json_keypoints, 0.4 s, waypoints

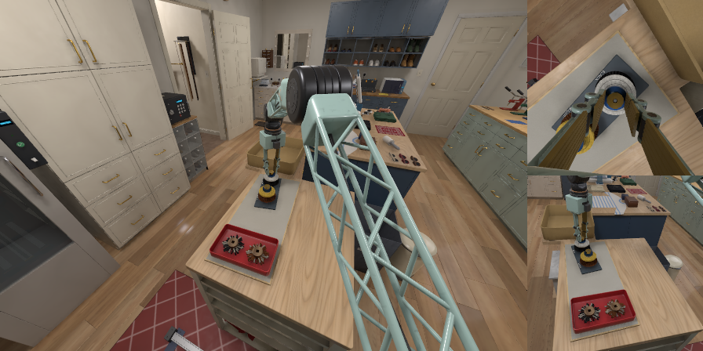R 888 525 126, 0 0 -100, 71 -70 0, 40. Camera 61 243 719, 75 30 -59, 37 -93 0
{"arm": {"points": [888.4, 524.3, 246.0, 866.9, 545.5, 126.1, 909.3, 503.7, 125.9]}}

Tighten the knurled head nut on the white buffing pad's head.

{"arm": {"points": [888.7, 524.1, 246.0, 874.4, 538.3, 126.1, 902.4, 510.3, 126.0]}}
